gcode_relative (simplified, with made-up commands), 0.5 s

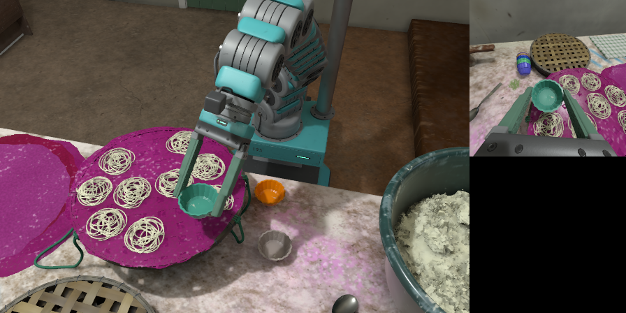R 751 -25 189, 69 -21 -70, -29 -96 0, 62. Camera 1105 135 703, -65 -18 -74, -25 97 -2

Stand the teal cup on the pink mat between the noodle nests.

G91 G1 X13.5 Y-17.6 Z-19.8 A-0.1 B0.0 C-1.0 S60.4
